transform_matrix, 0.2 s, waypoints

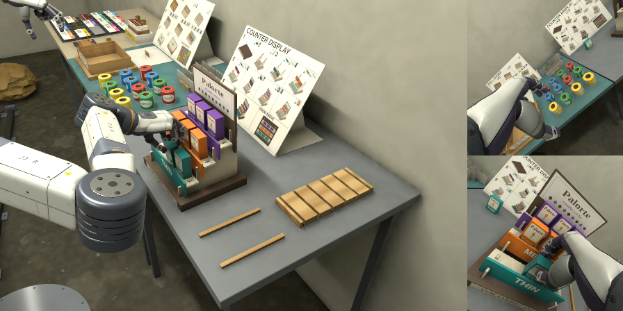R 511 -240 122, 33 -6 -94, 93 -17 34, 24, tips 15 26 125, 24 64 126, 7 64 125, -10 43 56, -22 42 51. L 482 395 273, 16 -7 -98, -91 37 -18, 76, tips 15 -1 125, 24 -92 125, 6 -92 125, -10 -40 66, -21 -39 59. Base. Camera 91 -929 664, 55 59 -59, 73 -68 0
right matrix: 0.180 0.927 0.329 0.511 0.984 -0.170 -0.061 -0.240 -0.001 0.335 -0.942 0.122; gripper: 0.024; thumb: 0.015 0.026 0.125; index: 0.024 0.064 0.126; middle: 0.007 0.064 0.125; ring: -0.010 0.043 0.056; little: -0.022 0.042 0.051
left matrix: -0.373 -0.913 0.163 0.482 -0.928 0.366 -0.069 0.395 0.003 -0.177 -0.984 0.273; gripper: 0.076; thumb: 0.015 -0.001 0.125; index: 0.024 -0.092 0.125; middle: 0.006 -0.092 0.125; ring: -0.010 -0.040 0.066; little: -0.021 -0.039 0.059
base: 0.000 0.000 0.000

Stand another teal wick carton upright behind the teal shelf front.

right matrix: 0.180 0.927 0.330 0.511 0.984 -0.170 -0.061 -0.241 -0.001 0.335 -0.942 0.122; gripper: 0.027; thumb: 0.015 0.024 0.124; index: 0.024 0.066 0.125; middle: 0.007 0.066 0.125; ring: -0.010 0.043 0.055; little: -0.021 0.041 0.051
left matrix: -0.386 -0.908 0.163 0.482 -0.923 0.380 -0.068 0.394 0.000 -0.176 -0.984 0.273; gripper: 0.075; thumb: 0.016 -0.002 0.125; index: 0.024 -0.093 0.125; middle: 0.006 -0.093 0.125
